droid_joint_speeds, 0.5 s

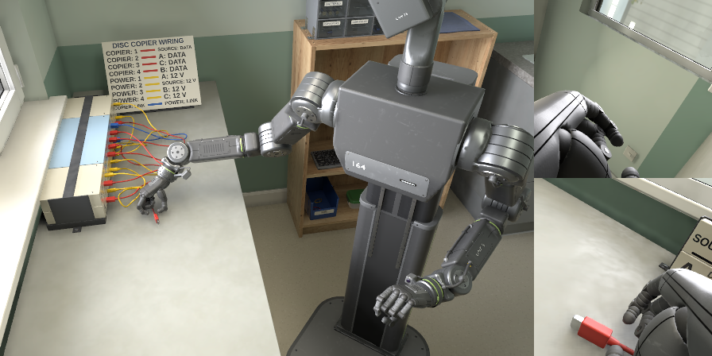R joints -27 29 55 75 82 -51 -36, 259 -632 810, 32 21 -93, 83 -53 17, 13, tips 15 21 91, 14 58 92, 5 36 62, -8 34 56, -18 33 50. L joints -44 8 -6 128 -53 22 41, 337 105 934, 83 -27 -49, -37 40 -84, 13, tips 14 -21 90, 14 -57 92, 5 -36 62, -8 -34 56, -18 -33 50. Torso joints 785. Base. Camera 975 225 1783, -67 -42 -62, -54 84 1

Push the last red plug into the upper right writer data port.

[0.02, -0.01, -0.01, -0.04, 0.01, 0.01, -0.04, 0.94, 0.001, 0.011, 0.000, 0.003, -0.017, -0.001, 0.000, 0.000, 0.000, 0.000, 0.000, 0.000, 0.000, 0.000, 0.000, 0.00, 0.00, 0.00, 0.00, 0.00, 0.00, 0.00, 0.84, 0.000, 0.000, 0.000, 0.000, 0.000, 0.000, 0.000, 0.000, 0.000, 0.000, 0.000, 0.000, 0.000, 0.000, 0.000, 0.000, 0.000, 0.000, 0.000]
